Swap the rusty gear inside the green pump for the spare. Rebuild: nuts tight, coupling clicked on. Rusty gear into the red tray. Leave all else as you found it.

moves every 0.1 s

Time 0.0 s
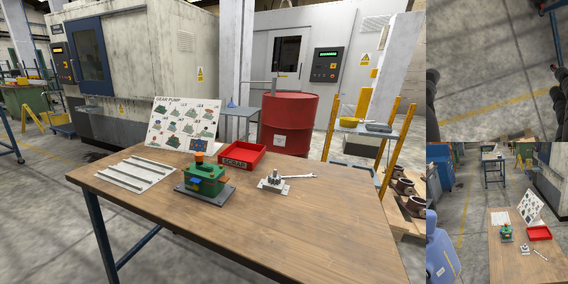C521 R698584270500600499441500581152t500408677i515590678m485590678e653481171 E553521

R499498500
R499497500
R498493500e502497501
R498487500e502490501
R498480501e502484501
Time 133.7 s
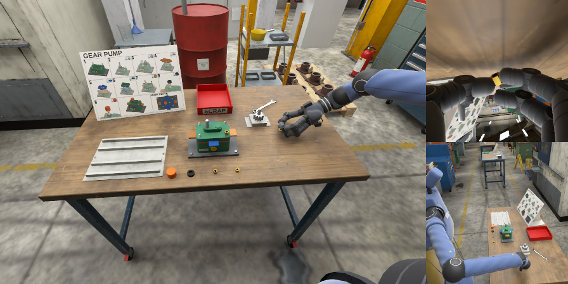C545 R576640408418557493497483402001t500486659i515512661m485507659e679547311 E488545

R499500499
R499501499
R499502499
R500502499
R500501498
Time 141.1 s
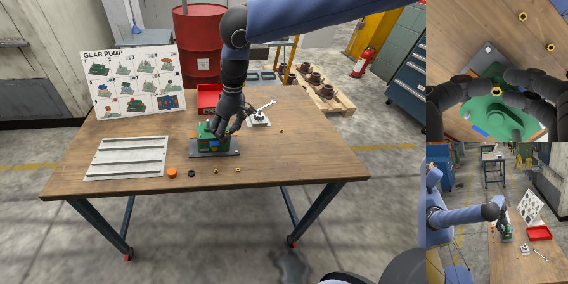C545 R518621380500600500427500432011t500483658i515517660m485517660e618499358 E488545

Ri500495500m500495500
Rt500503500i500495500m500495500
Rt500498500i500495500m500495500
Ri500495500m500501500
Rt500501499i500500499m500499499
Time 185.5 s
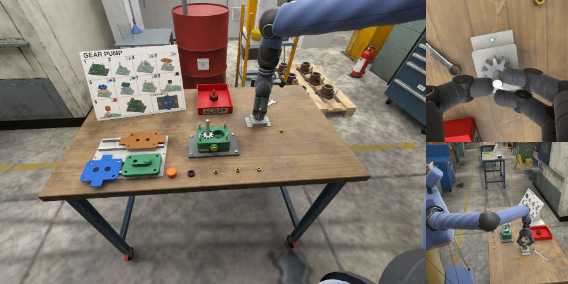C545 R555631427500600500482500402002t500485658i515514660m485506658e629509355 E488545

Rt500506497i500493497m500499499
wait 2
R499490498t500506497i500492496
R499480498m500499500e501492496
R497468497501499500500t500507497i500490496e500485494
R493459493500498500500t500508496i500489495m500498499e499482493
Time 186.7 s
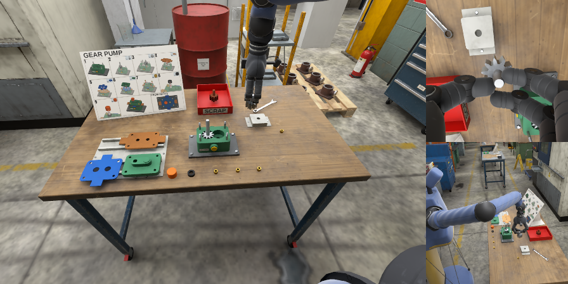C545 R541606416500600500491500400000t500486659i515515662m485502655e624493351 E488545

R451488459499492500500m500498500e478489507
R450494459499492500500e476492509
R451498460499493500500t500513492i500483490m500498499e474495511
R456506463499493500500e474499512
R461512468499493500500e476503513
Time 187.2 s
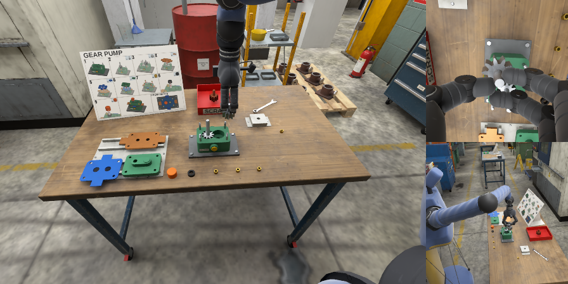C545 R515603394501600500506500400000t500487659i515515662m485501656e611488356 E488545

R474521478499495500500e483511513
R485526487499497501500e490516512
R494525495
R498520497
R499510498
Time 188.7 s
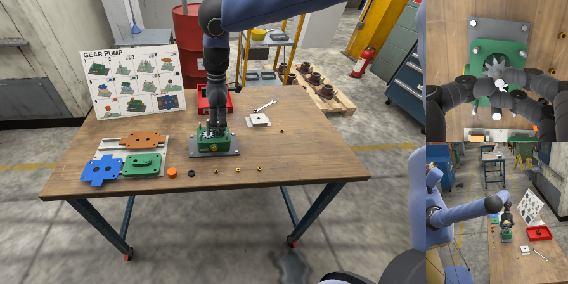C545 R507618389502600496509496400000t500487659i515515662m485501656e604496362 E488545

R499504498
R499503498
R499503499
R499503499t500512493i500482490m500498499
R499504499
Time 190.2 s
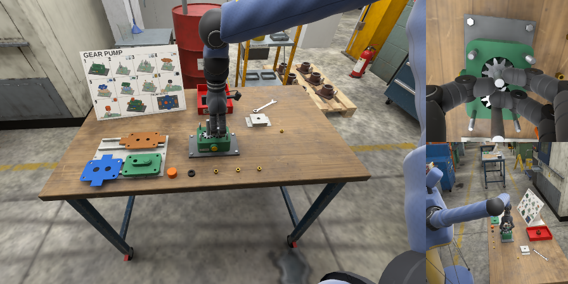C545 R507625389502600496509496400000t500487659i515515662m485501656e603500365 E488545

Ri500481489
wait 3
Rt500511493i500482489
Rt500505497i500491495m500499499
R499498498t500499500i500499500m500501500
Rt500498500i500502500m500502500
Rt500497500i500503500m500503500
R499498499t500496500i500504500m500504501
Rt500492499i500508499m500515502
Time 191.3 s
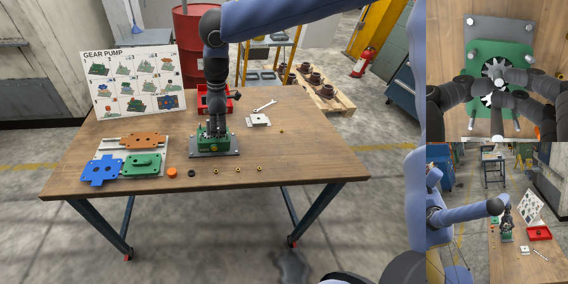C545 R507625389502600496509496400004t500484660i515518662m485504656e603500365 E488545

Rt500491499i500508498m500522502
R499493499t500496499i500503498m500514502
R499484499t500491500i500508499m500514502
R491474499t500486503i500515506m500516506
R477468499t500483510i500518516m500523518
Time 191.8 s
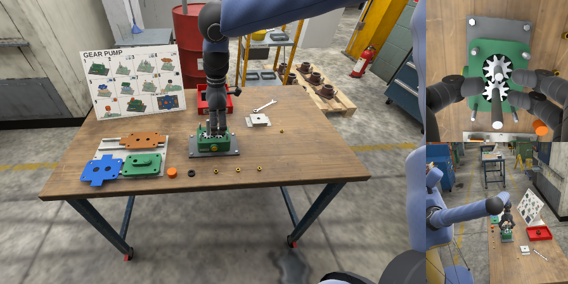C545 R506619389501600496509496400035t500471659i515530662m485527660e603497363 E488545

R459469500501501500500t500474517i500525516m500527518e466483503
R444478500t500474513i500526510m500522510e451486508
R436486501t500479507i500519503m500519503
R434493502501500500500m500512501
R434498501502501501500t500495500i500504500
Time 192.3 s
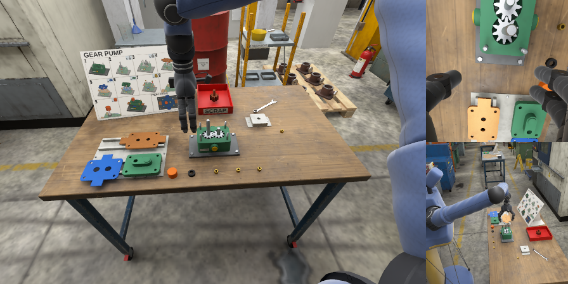C545 R479609391502600497508497400102t500437677i515562678m485561678e579491368 E488545

R434503500t500498500e440505508
R436507500
R436511501501501501500t500499500
R441517501502501501500
R448522501e450518503
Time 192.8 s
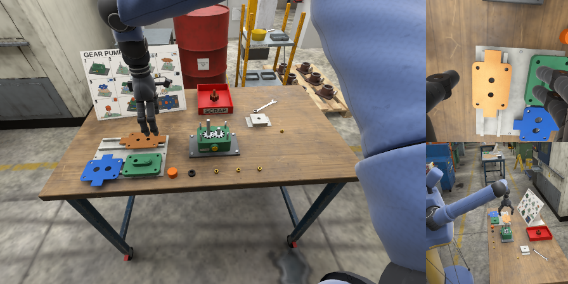C545 R446614392501600498506498400105t500435677i515563678m485564678e547496371 E488545

R460526500
R471528500
R483528499501501501500
R492525500
R498517500
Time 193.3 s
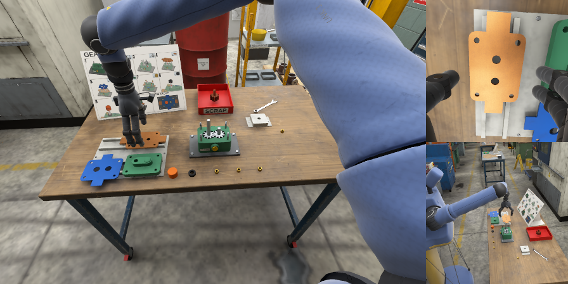C545 R433628392501600499505499400106t500435676i515563678m485564678e533505372 E488545

R500508499501500501500
hold
hold
hold
R499503499
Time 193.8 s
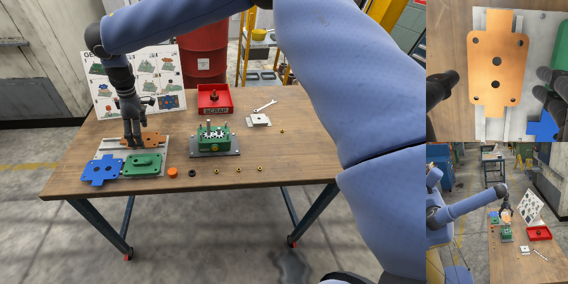C545 R433631392500600500505500400106t500435676i515563678m485564678e533507373 E488545

R500507500
R500511500
R500511499
R499510498
R499507499
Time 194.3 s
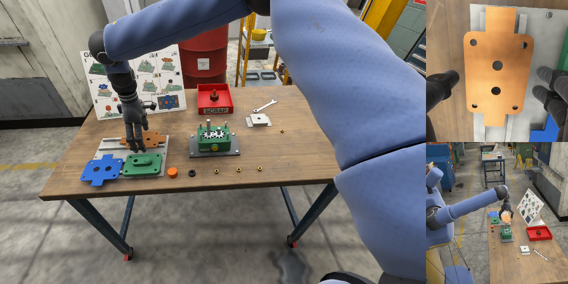C545 R433636392500600500505500400106t500435676i515563678m485564678e533510374 E488545

R499505499
R499503499
hold
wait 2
Rt500505500i500495500m500495500
hold
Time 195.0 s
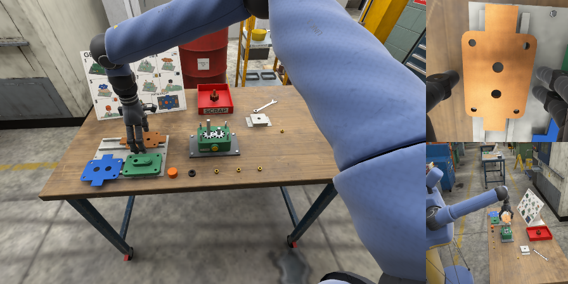C545 R433638393500600500505500400105t500435676i515563678m485564678e533512375 E488545

Ri500495500
Rt500502500i500495500m500495500
Ri500495500m500495500
Rt500502500i500495500m500495500
Rt500503500i500495500m500495500
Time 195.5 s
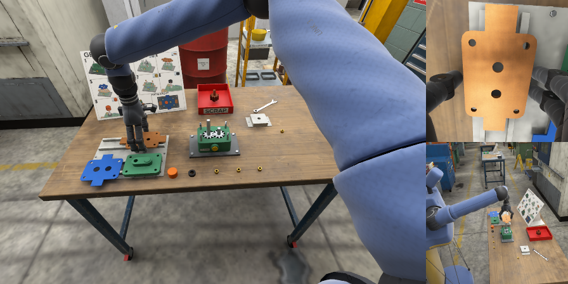C545 R433638393500600500505500400093t500440676i515556678m485556678e533512375 E488545

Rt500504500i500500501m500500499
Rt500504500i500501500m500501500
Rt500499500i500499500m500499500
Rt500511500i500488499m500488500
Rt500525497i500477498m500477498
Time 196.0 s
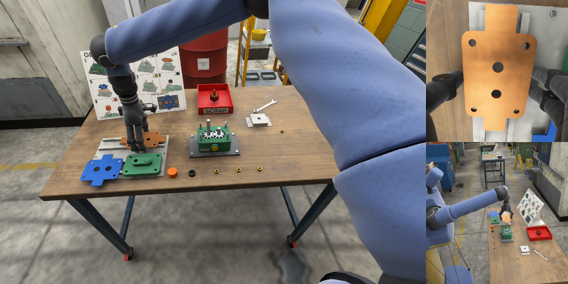C545 R433638393500600500505500400090t500443676i515556678m485556678e533512374 E488545

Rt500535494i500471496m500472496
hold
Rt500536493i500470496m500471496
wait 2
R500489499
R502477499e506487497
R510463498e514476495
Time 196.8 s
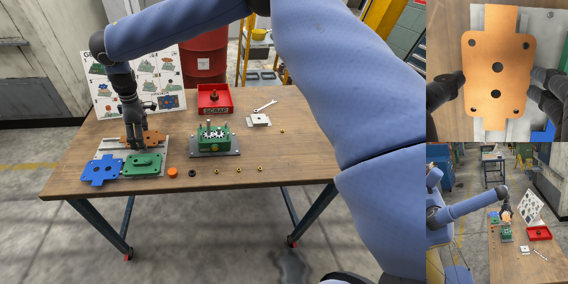C545 R434634392500600500505500400085t500445676i515553678m485553678e534509374 E488545

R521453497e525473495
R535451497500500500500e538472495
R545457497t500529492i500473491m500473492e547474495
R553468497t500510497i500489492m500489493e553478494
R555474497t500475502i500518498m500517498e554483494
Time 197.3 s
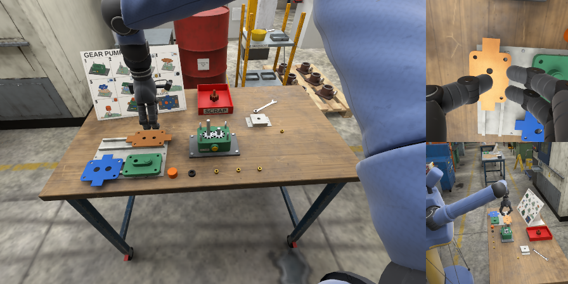C545 R452613392499600501505501400013t500484668i515520670m485520670e555495371 E488545

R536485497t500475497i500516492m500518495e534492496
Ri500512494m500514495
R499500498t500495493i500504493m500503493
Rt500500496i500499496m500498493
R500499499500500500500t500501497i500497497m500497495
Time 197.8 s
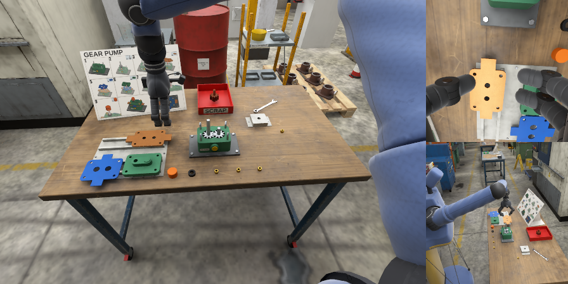C545 R461609391500600500505500400052t500461664i515535662m485535663e564492369 E488545

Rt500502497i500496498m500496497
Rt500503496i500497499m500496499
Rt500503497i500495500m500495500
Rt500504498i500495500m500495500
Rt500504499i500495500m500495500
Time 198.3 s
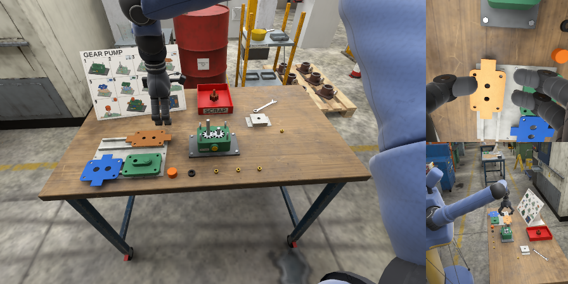C545 R461609391500600500505500400041t500465659i515528660m485529660e564492369 E488545

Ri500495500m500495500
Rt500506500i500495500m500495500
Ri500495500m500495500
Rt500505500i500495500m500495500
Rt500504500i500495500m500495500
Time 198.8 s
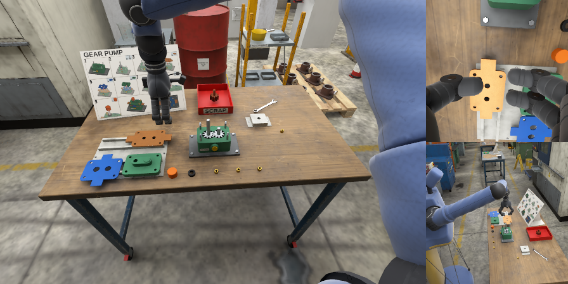C545 R461609391500600500505500400027t500472659i515521660m485522660e564492369 E488545

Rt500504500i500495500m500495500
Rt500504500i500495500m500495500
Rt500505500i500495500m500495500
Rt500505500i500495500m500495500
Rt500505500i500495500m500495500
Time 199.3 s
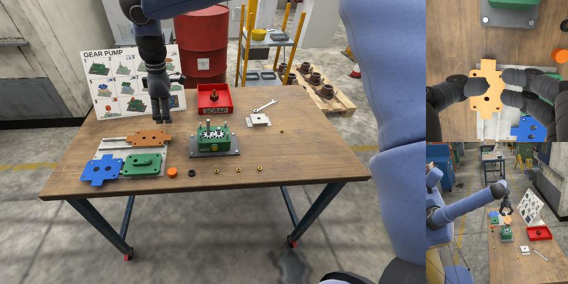C545 R461609391500600500505500400013t500478659i515514660m485515660e564492369 E488545

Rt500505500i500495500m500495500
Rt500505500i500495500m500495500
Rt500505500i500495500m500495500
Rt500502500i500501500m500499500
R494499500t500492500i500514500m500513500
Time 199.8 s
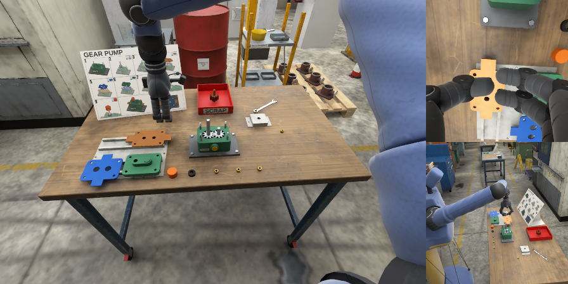C545 R461609391500600500505500400000t500485659i515508660m485508660e564492369 E488545

R485501501t500483501i500522500m500522500
R473506503t500478504i500528507m500528507
R463511504500501500500t500480512i500524516m500524516
R460518505t500473516i500528516m500528516
R462524505t500473512i500522509m500522509
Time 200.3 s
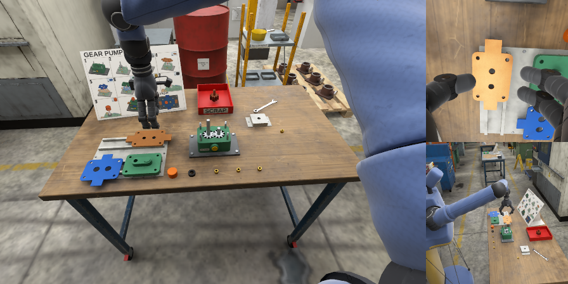C545 R450613393500600499504499400057t500460667i515540672m485540672e550496371 E488545

R471529504501501500500i500519504m500520504e467520505
R481529502t500490501
R490526500
R497522499t500498500m500502500
R499515499
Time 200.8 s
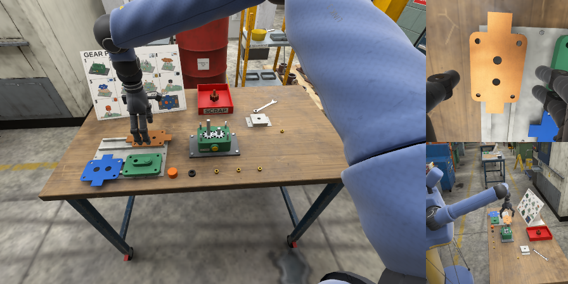C545 R439629395500600499503499400105t500436676i515563679m485563678e539506374 E488545

Rt500499500
R499500498
hold
hold
R499502499
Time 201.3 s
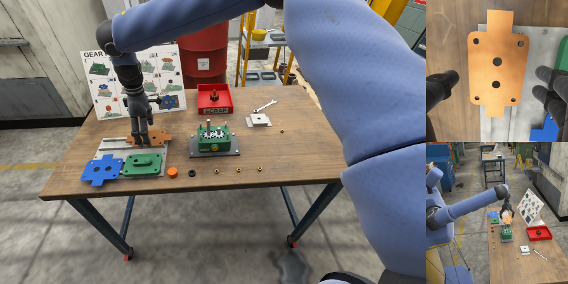C545 R439630395500600500503500400106t500435677i515563679m485564678e539507374 E488545

R499506499
R499510498500500499500
R499511498
R499510499
R499508500
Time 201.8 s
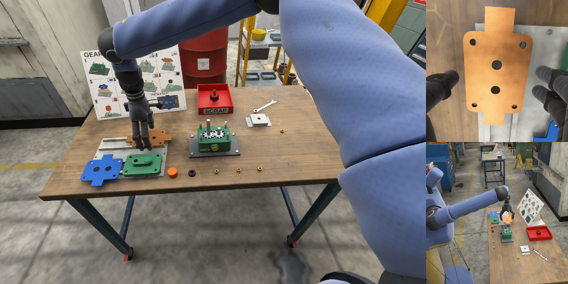C545 R439635395501600500504500400106t500435677i515563679m485564678e538510375 E488545

R499506499
R499504498
hold
R500500499
hold
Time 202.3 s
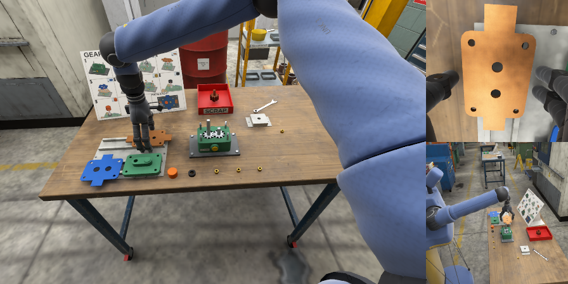C545 R439638395501600500504500400106t500435677i515563679m485564678e538511375 E488545

hold
Rt500501500
Rt500506500i500496500m500496500
hold
Rt500504500m500495500
Rt500502500i500496500m500495500
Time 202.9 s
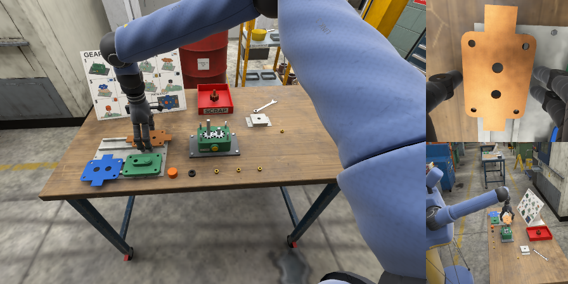C545 R439638395500600500503500400098t500440677i515560679m485560678e538512375 E488545

Rm500495500
Rt500502500i500496500m500495500
Rt500503500i500496500m500495500
Rt500503500i500496500m500495500
Rt500503500i500496500m500501500
Rt500506500i500495500m500495500
Rt500519499i500485499m500484499
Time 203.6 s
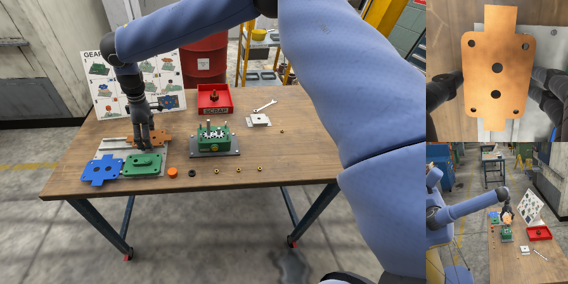C545 R439638395500600500504500400088t500444677i515554679m485555678e538512375 E488545

Rt500532495i500475497m500474497
Rt500534494i500473496m500472496
Rt500536493i500471495m500470495
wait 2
R499496499
R499494499
R499490499
R499487498
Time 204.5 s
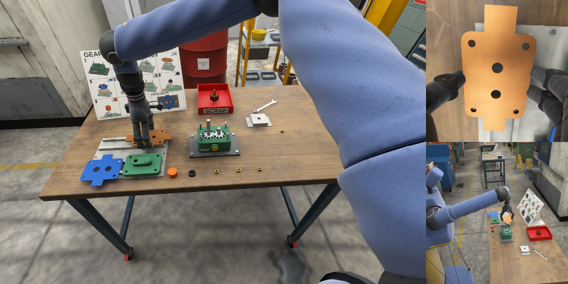C545 R439636395500600500504500400085t500445676i515553678m485553678e538511375 E488545

R499489498
R499491498
Re498498499
hold
hold
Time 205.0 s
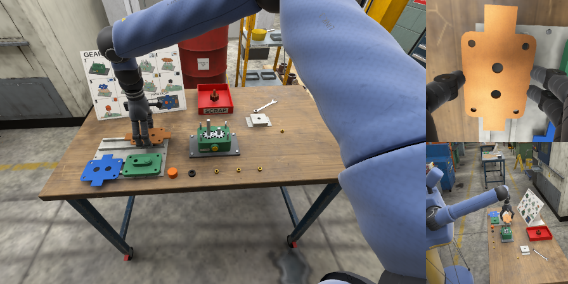C545 R439634395501600500504500400085t500445676i515553678m485553678e538509374 E488545

R500488499
R502477499
R509465499
R518460497e521477494
R531458496500499500500e533473493
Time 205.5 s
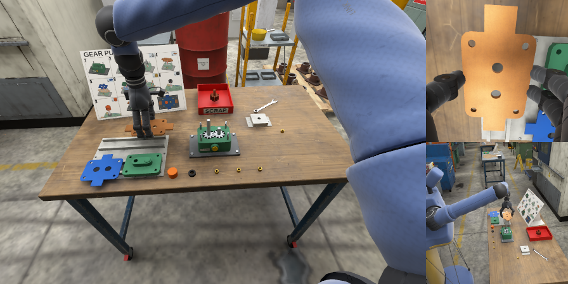C545 R444621394500600500504500400085t500445676i515553678m485553678e544501372 E488545

R542460495e544476494
R550465494e551480494
R553470494499500500500e554483492
R556475494e556486490
R557477494e556489489
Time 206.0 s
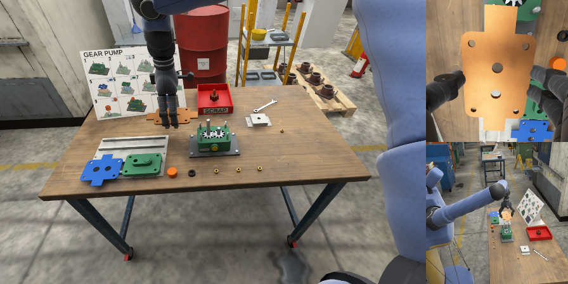C545 R468607392499600500504500400085t500445676i515553678m485553678e570490368 E488545

R557481494e556492488
R555485494499499500500e550486483
R551489494e544481479
R547492494e540486481
R539497495e534498488
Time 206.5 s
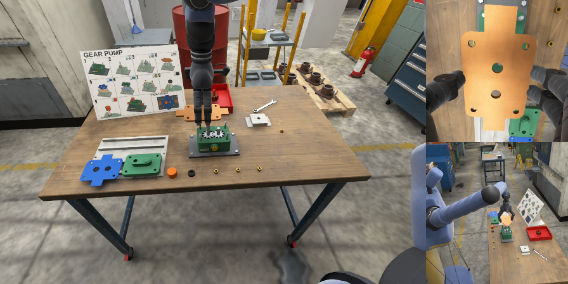C545 R497601389499600500505500400085t500445676i515553678m485553678e596483359 E488545

R532503496e529505493
R519509497e517508498
R508512498e506510503
R500508499e500507504
Re500503502
